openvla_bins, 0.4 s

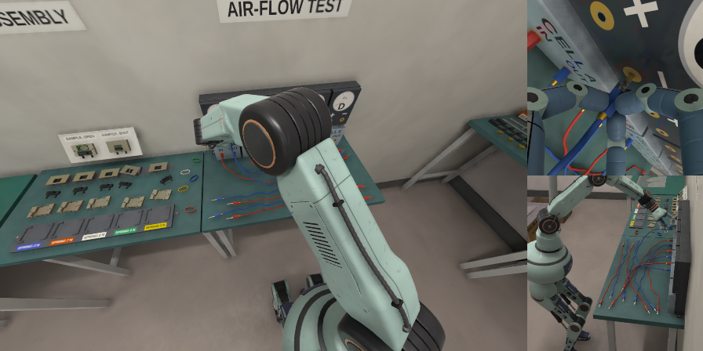R -145 -171 777, 10 -16 98, 76 -63 -18, 9, tips 0 -15 133, 8 4 131, -11 8 133. Base. Head -10 54. Camera 693, 0 -59 -81

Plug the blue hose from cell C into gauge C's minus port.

127 124 129 171 135 108 0 128 126 129 128 128 127 127 130 130 128 128 128 128 128
